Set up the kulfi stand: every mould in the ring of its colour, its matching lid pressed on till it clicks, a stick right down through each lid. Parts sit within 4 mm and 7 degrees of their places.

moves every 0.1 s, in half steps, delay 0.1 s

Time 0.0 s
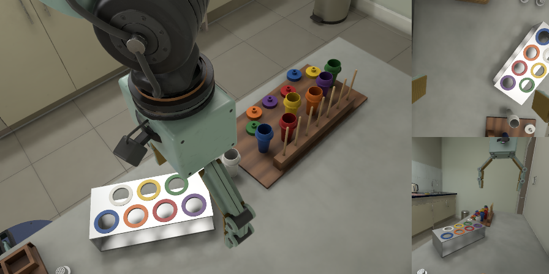C552 R485628322500600500440500580176e390477343

hold
B505500504
B517500513
B532500524
B544500532
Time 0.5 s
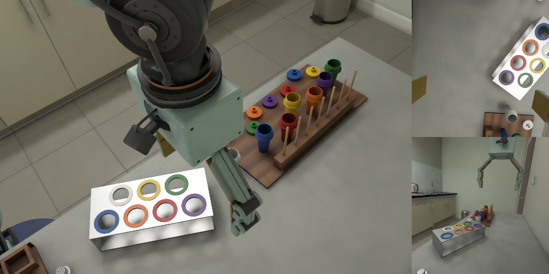C552 R492628333501600501437500578176e395477350

B549498536
B548497535
B539497530
B525497519
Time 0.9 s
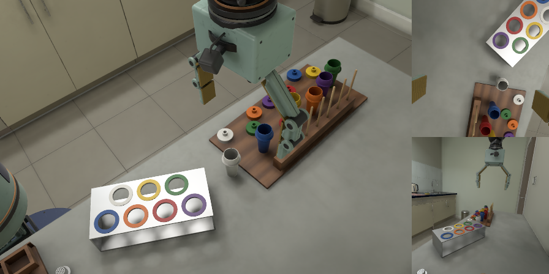C552 R510628365500600499430500571176e412477373

hold
hold
hold
hold
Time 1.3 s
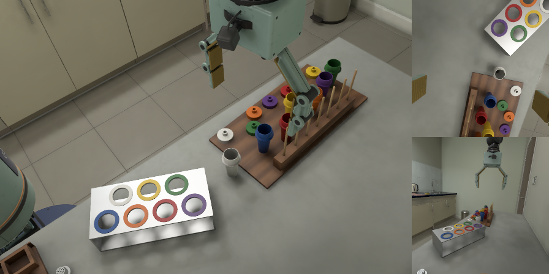C552 R511628368500600500429500570176e414477376

hold
hold
R495522507500500500460
R488546516500500500460
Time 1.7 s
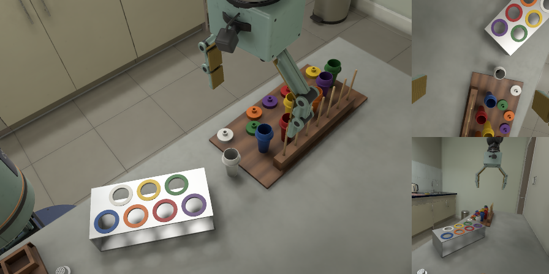C552 R511629369500600500429500570176e414478376

R481576524500500500460
R475594530
R473606533500500500460
R471604534500500500460
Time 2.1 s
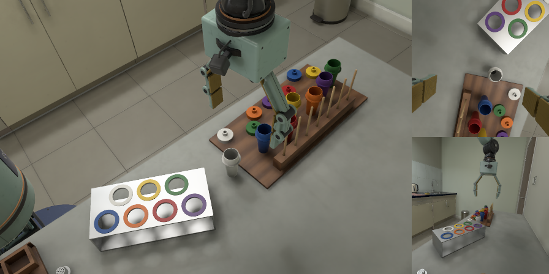C552 R506648375499600500429500570136e421483378

R473604533501500497460
R473598531501500497460
R479578523502500499460
R485552518502500499463
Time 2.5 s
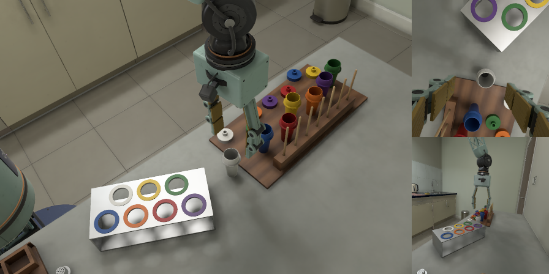C552 R501669381500600499429500571078e430490382

R491526509
hold
hold
hold
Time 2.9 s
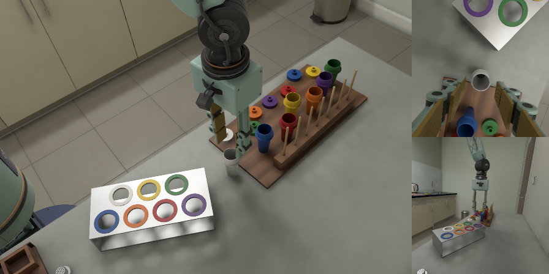C552 R500672382500600500429500570056e431491382

R498522501
R497544499
R500550500
R500536500
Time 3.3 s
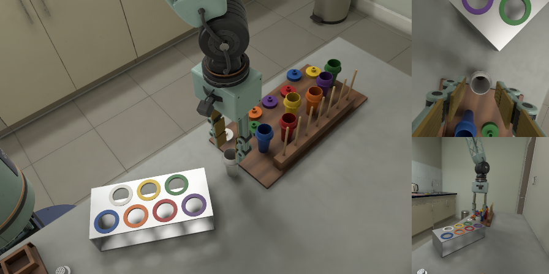C552 R500679382500600500429500570056e435496382

R498524501500500500500
R500518500
hold
R500502500
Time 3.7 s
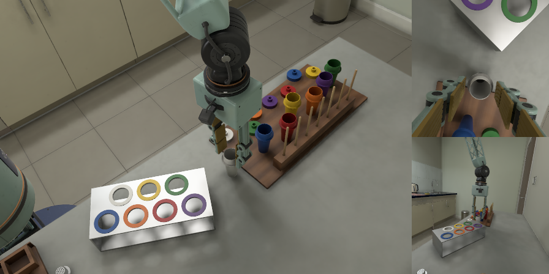C552 R500683382500600500429500570056e437498382

R500500500500500500478
hold
hold
hold
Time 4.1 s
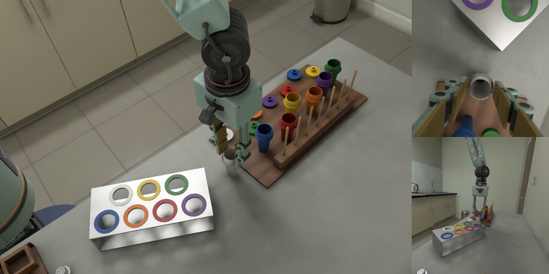C552 R500683382500600500429500570038e438498382

hold
hold
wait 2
R497480499
R495456498
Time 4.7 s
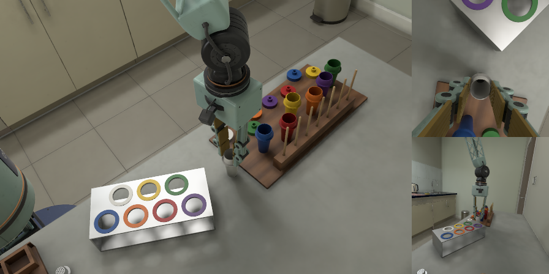C552 R500683382500600500429500570037e437497382

R486428496
R477414492
R460410485
R443420479
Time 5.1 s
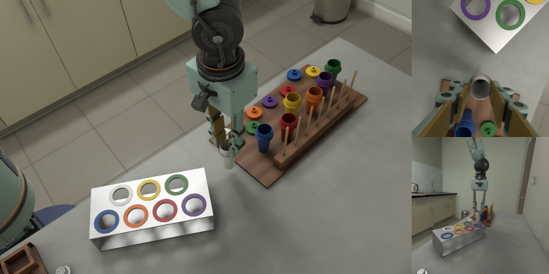C552 R496667381501600500429501570037e424485381

R423448472
R409472468
R402492467
R399498466
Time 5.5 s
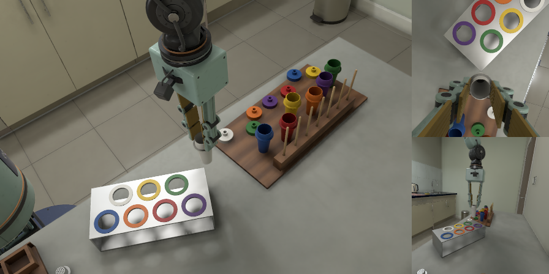C552 R479657375502600501429501571037e410474377

R400500464
R400500464
R400502464
R398502465
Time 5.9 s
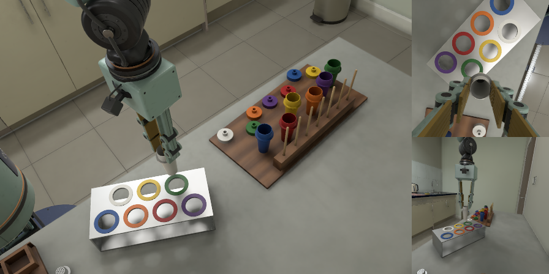C552 R461657369502600501429501571037e402469374

R401500465
R407500467
R427502476
R449502482
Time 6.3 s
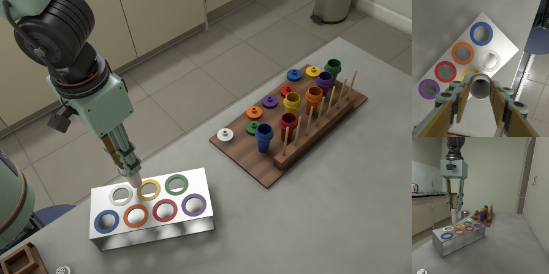C552 R438657361502600501429501570037e391463368

R476502493
hold
R500502500
hold
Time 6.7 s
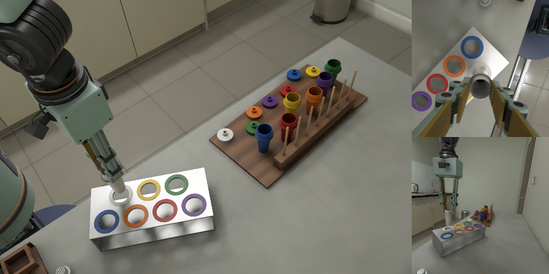C552 R433657359500600500429500570037e390463368

hold
hold
R498514496
R496532493
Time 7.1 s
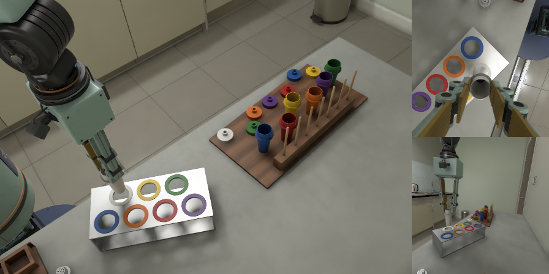C552 R433658359500600500429500570037e391464367

R498552492
R497562495
R499564498
R500558500
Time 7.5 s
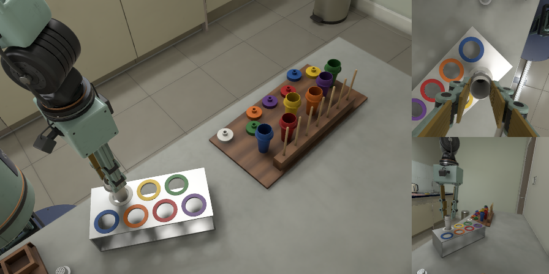C552 R432669358499600500429499571037e404472364

R500546500
R500532500
R498520501
R500514500
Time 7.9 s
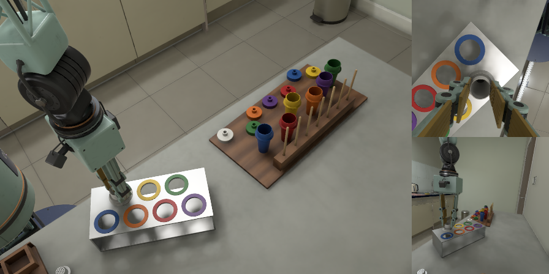C552 R432678358500600500429500570037e413478362

hold
hold
hold
R500502500500500500512
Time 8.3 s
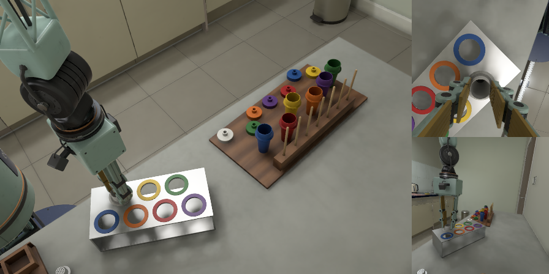C552 R432679358500600500429500570037e413478362

hold
hold
hold
R500500500
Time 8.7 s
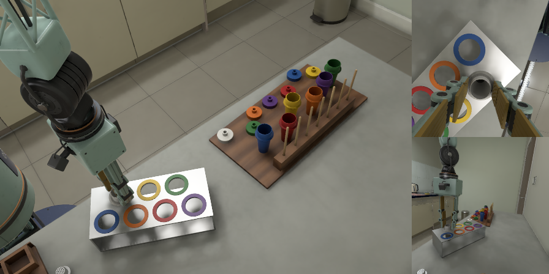C552 R432680358500600500429500570049e414479362

hold
R500496500
R500478500
R506460503500498500500
R531460515500494500500
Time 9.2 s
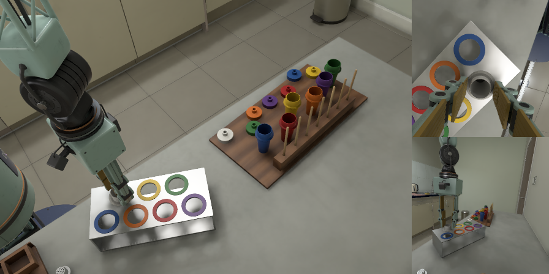C552 R433677358500600500429500570049e409475363

R564476529500490500506
R590490539500486500500
R598496546500484500500
R604500548502482499500
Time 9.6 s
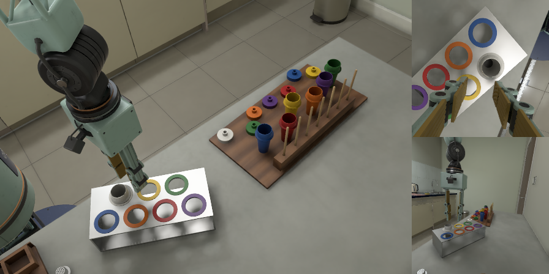C552 R447672364500600500423500564053e411476371

R604502548502482499500
R604502548501482497500
R604502548503482496500
R604502548502484495500
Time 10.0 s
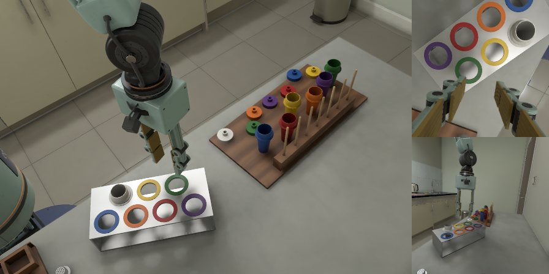C552 R469672375498600499415499553055e420482378

R604502548503484496500
R605502550503482496500
R606502547503482496500
R604502548502482495500
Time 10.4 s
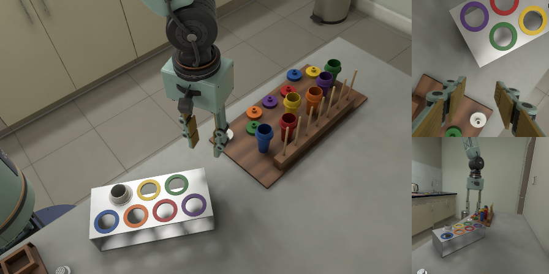C552 R491672385498600499409498542055e429490385

R603502546502484495500
R603502546502484495500
R599502544502484495500
R577502536503486496500
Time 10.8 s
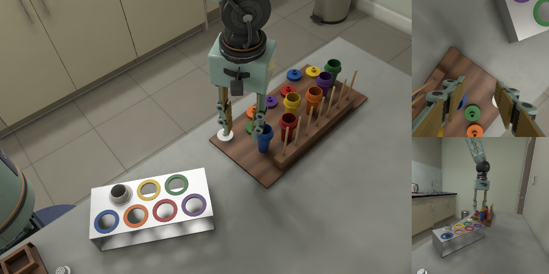C552 R512672394498600499405498531055e438499391

R555502525503490496500
R529502511
hold
R499502498502500495500
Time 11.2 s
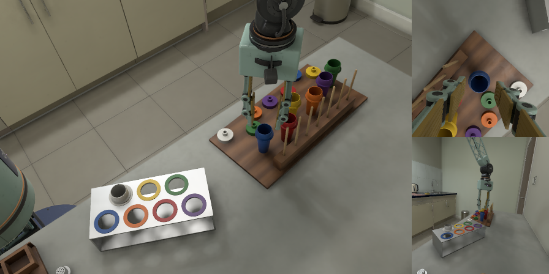C552 R522672399498600499403498525055e441503393

hold
hold
hold
hold
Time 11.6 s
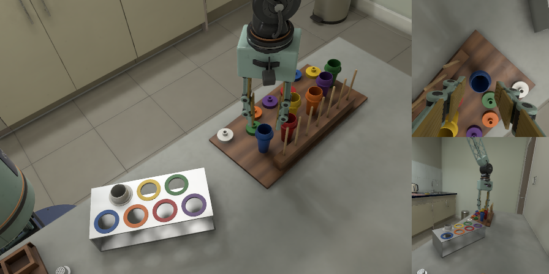C552 R522672399500600500403500525055e440502392

R502514499
R503528501
R501536502
R498532501
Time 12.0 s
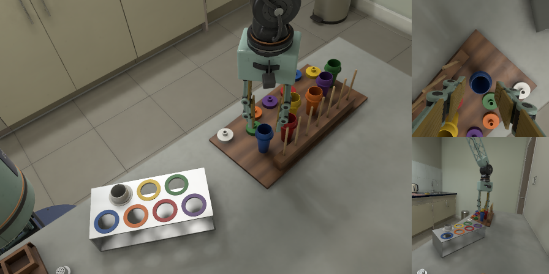C552 R523676399500600500403500525055e443505393

R500524500
R502518499
hold
hold
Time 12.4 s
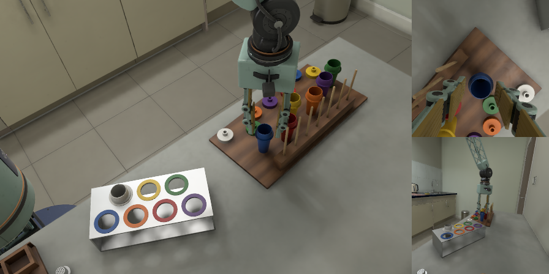C552 R523681399500600500403500525055e445507393

R500500500500500500479
R500500500
hold
hold
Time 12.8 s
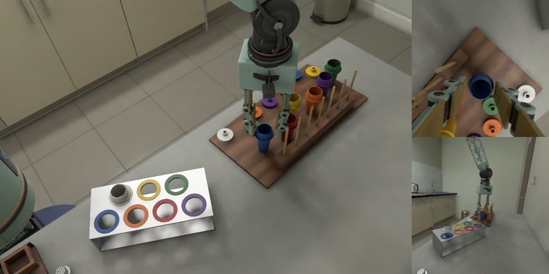C552 R523681399500600500403500525046e445507393

hold
hold
R494478497
R484456491
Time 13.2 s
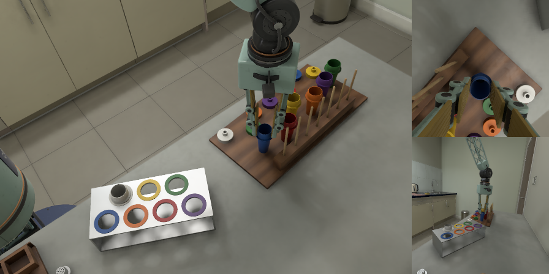C552 R522681399500600500403500525036e444506392

R460436476
R436432462
R418438451
R410448449
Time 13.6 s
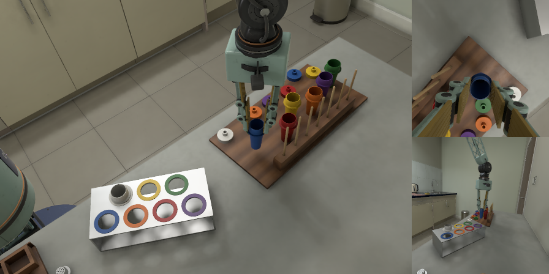C552 R512667393501600500403501525036e431492388

R409462447
R406466445
R403472444
R402476442
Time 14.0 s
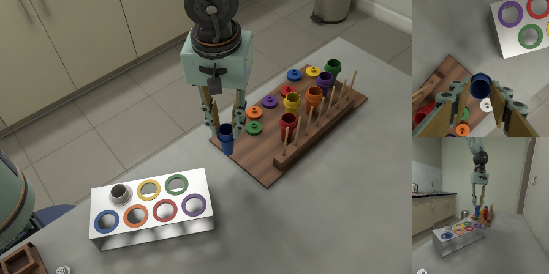C552 R493659381502600501403502525036e417479381

R402480442
R402484442
R400488443
R400490443
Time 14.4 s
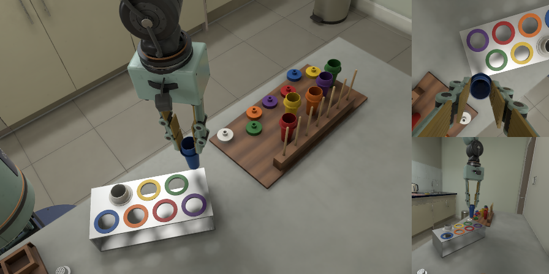C552 R472655369502600501403502525036e404471373

R401492440
R399496441
R399498441
R400500443
